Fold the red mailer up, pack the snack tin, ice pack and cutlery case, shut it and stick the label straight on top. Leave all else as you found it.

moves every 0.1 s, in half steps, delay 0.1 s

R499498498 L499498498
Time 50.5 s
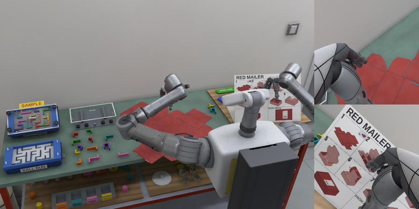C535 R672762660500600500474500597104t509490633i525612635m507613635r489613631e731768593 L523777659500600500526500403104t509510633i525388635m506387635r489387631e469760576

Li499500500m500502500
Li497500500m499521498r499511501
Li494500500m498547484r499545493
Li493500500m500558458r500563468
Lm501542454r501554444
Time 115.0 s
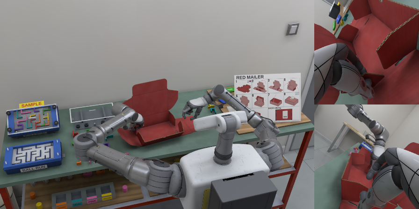C535 R550789633458590486414456472016t516528622i518574624m507547580r489544572e650775589 L473806629482594529409495459000t519456621i519442623m507452568r489454560e427747525

Rt504526503i500531505m499503522r500499511 Lt501479489
Rt509553496i503556499m497541552r498513541 Lt501479489
Rt512566481i509567482m497599540r494562556 Lt501479489
Rt510550478i509548477m499608509r492606526 Lt501479489
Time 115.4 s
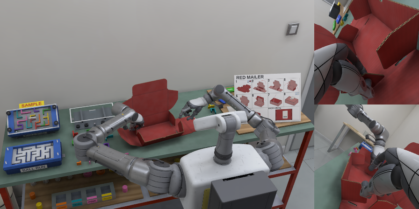C535 R550789633458590486414456472011t521563625i518618628m504565623r488546600e650775589 L473806629482594529409495459000t519456621i519442623m507452568r489454560e427747525

Rt506526483i509524483m501573481r494592497 Lt501479489
Rt503511490i505509491m501525484r498549480 Lt501479489
Rt502506494m501510490 Lt501479489
Rm501507493r500508492 Lt501479489
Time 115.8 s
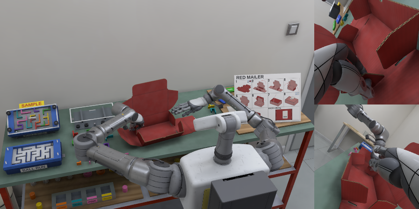C535 R550789633458590486415456472039t530602604i529654606m504660616r482649612e650775589 L473806629482594529409495459000t519456621i519442623m507452568r489454560e427747525

Lt500479489
R501500498r499505495 Lt500479489
R501518502500496500500 Lt500479489
R504544509500494500500 Lt500479489
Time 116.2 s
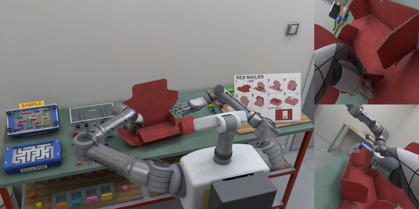C535 R550789633458590486415456472039t531605601i529655604m505666610r481656606e650775589 L473806629482594529409495459000t519456621i519442623m507452568r489454560e427747525

R504562514500492500500e477516500 Lt500479489
R504564514500492500500e475514501 Lt500479489
R504562514502492501500 Lt500479489
R505560512502494501500 Lt500479489
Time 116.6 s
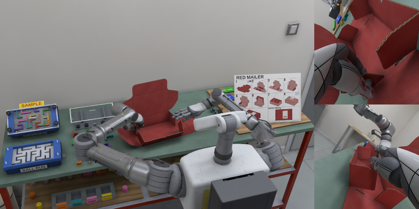C535 R551803637459590483417456467039t531605601i529655604m505666610r481656605e646779589 L474806629482594529409495459000t519456621i519442623m507452568r489454560e427747525

R504550507501496498500 Lt500479489
R501536504501498498500 Lt500479489
R496524507 Lt500479489
R492516512 Lt500479489
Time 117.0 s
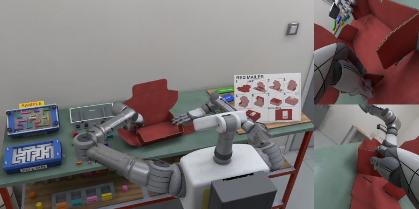C535 R551813639459590482418456465040t531605601i529656604m505666610r481656605e642782589 L473806629482594529409495459000t519456621i519442623m507452568r489454560e427747525

R489512518 Lt500479489
R488512521i500497503 Lt500479489
R488512521 Lt500479489
R486510519 Lt500479489
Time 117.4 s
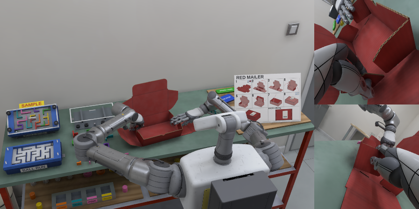C535 R549815643459589482418455465040t531605601i529657602m505666610r481656605e636781590 L473806629482594529409495459000t519456621i519442623m507452568r489454560e427747526

R488512519i501497504 Lt500479489
R486514519 Lt500479489
R490516512 Lt500479489
R493520502i501497504 Lt500481490i504518489
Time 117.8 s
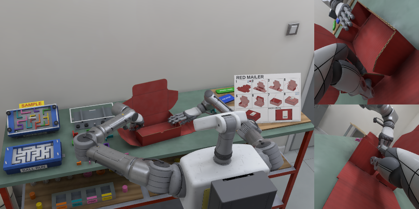C535 R546817647459589482418455465040t531605601i529657602m505666610r481656605e628779593 L473806629482594529409495459000t519456621i519442623m507452568r489454560e427747525

R497522495501500498500i501496505 Lt500491496i502509496
R499524489497500495500 Lt500501500i500501500
R499522487 Li500499500
Ri505494508 Lt500501500
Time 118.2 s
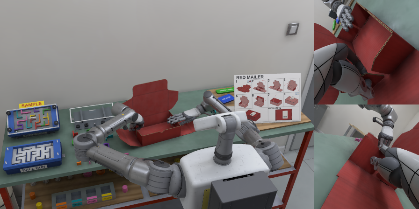C535 R545819647458589480418454466041t531605601i526659599m505666610r483659602e625779593 L473807629482594529409495458000t518457622i520442623m507452568r489454560e427748526

Rr497497504 Li500498500
Ri506493510 Li500499500
Ri506491512r497496505 L503484497500496500500t499503500i499496500
Ri507490513r497494507 L504460493500490500500t499509500i499493500m500502504r500502504e495474494
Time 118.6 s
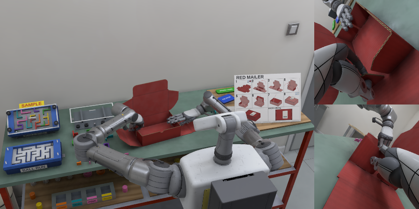C535 R545819647458588480418453466043t531605601i525662596m505666610r482660601e626779593 L473807629481594529409495458000t518458622i519440623m507451567r489454560e427748526

Ri507487516r497494508 L505438489495488496500t498512500i498490500m500502508r500503507
Ri507486516r497494508 L506428485491488489500t498511500i499490500m500501510r501503507
R504522495502498492500i508486516r497494507 L506430485486490483500r500501506
Ri509486515r496495506 L504436487481492478500m500499505r500500505
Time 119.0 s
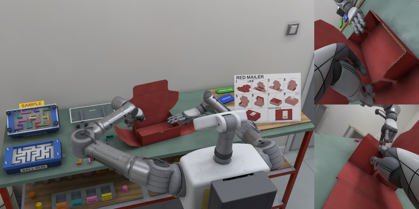C535 R545818647457588480419453466040t531605601i526657602m505666610r482659603e625778592 L474793626484596523413498450013t516470622i518428623m507453576r489457567e425741524

Ri509486514r495494506 L498442485479494473500
Rr495496504 L491442481479494473500t500501500i500499500
Ri508485514 L469446470484494477500t499505500i499495500
Rr496494506 L443454460491496481500t499508500i499492500
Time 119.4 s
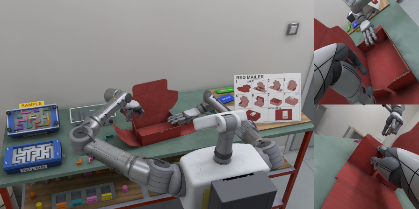C535 R545818647457588479419452467039t530605601i528655605m505666610r481657604e625778593 L474781621502600508416506446017t516472622i518426623m507453580r489457571e425736523

L424466453498498487500t499509501i499491501e475488451
Ri508487512 L418474453503498490500e474490445
L416476453504496493500e476490439
L418478453504496493500
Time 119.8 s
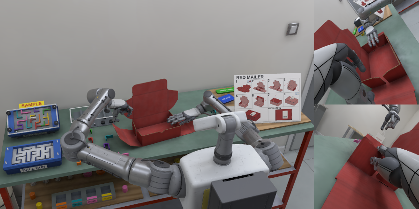C535 R544818647457588479419452467039t530604601i529653606m505666610r481655606e625779593 L457773611512599509418514444031t514481623i517417624m507453580r489457571e419733511

Ri507488511 L443484467
L479494488
Ri507489511
hold
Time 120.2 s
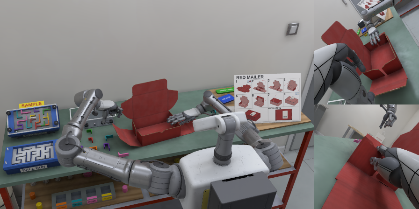C535 R544818647457588479419452467039t530604601i529653606m505666610r480655606e625779593 L447771606514598510420518443032t514482623i517416624m507453580r489457571e416732502

Ri506490511 L502500501
Ri506489511
Ri506489511r498496504 Lt500500501i500500501
Rt500500499 Lt499503504i500495505m499500507r500500502
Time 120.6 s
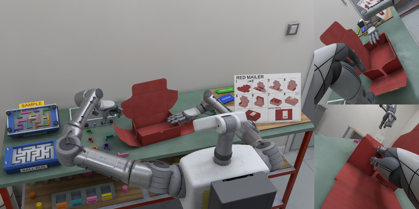C535 R544817647457588479419452467041t530604602i529657602m505666610r480655606e625779593 L447771606514599510420517443032t514482623i517416624m507453580r489457571e416732502

Ri506487513 Lt497512510i503485511m498492530r500503517
Rr499498503 Lt496522510i504480510m498464549r498482548
Ri506486513r499499502 Lt496522506i505478504m500439545r498446557
Rt500499501i506488512r500498503 L502498501t497516500i506488500m501445524r498431539
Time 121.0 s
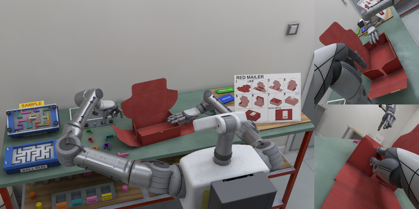C535 R544817647457587478419452468041t530603602i529656603m505666610r480656606e625779593 L447771606514599510420517443067t511498634i519397636m504434622r488453607e416732502

Ri506486513r500497503 Li505494499m502472505r502455513
Rt500499501i506488511 Lm501489500r502481499
Rt500499501i506486512 Li501499500r501491499
Ri506488511 Lt500498501i500502501m500501500r500497499
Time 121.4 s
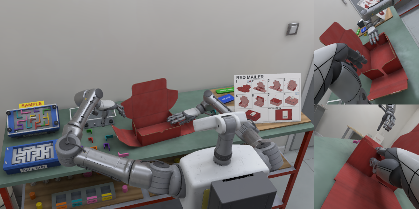C535 R544817647457587478419452468042t530603602i529656604m505666610r481655606e625778593 L447771606514599510420517443104t509510633i525388635m506390635r489394632e416732502

Ri506489510r499498502 L472506488501500496500t501493501i500507501m500507500r500504499
R504526493t500500501i506490508 L434516470504500493500t502490501i500511501m500511500r500509499
Rt500501500i506491508r498497504 L416532461507500492500t502489500i500511500m500511500r500510500
Rt500502499r498496505 L419548462504500493500t502490500i500510500m500511500r500510500
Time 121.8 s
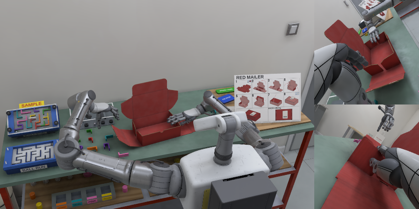C535 R545818647457588479419452467041t530602603i529653606m505666610r482657604e625779593 L438773602517598512420521443088t510501634i525397636m506398635r489397631e415733499

Rt501504495i506493507 L445570476504500495500t502490500i500510500m500511500r500511500e495530488
Rt501503496 L478590489503500497500t502490500i500510500m500505500r500505500e497536497
Rt501504495i505493507r497495506 L501598498501500496500t501496500i500503500m500505500r500505500e501544504
Ri504493508e498502499 L512592503501500496500t500501500i500499500m500501500r500501500e503548511
